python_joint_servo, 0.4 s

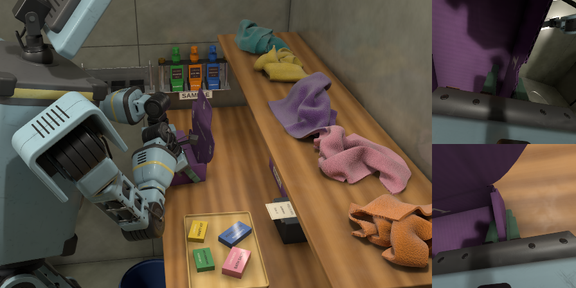R joints 44 -3 -47 94 -15 -101 65, 495 -32 18, 51 -22 -83, -39 -92 0, 9. L joints 64 26 -58 97 52 -102 -56, 462 133 18, -1 0 -100, -93 37 1, 22. Torso joints 469. Base. Camera -268 -1134 937, 52 68 -51, 80 -61 1
right.servo_j([0.761, -0.050, -0.824, 1.641, -0.265, -1.761, 1.139])
right.gripper.move(0.009)
left.servo_j([1.116, 0.447, -1.011, 1.688, 0.910, -1.772, -0.978])
left.gripper.move(0.022)
torso.move(0.469)
base.move(0.000, 0.000, 0.000)

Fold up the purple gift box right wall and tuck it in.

right.servo_j([0.748, -0.037, -0.857, 1.651, -0.306, -1.752, 1.160])
right.gripper.move(0.007)
left.servo_j([1.305, 0.502, -1.052, 1.654, 1.253, -1.787, -0.721])
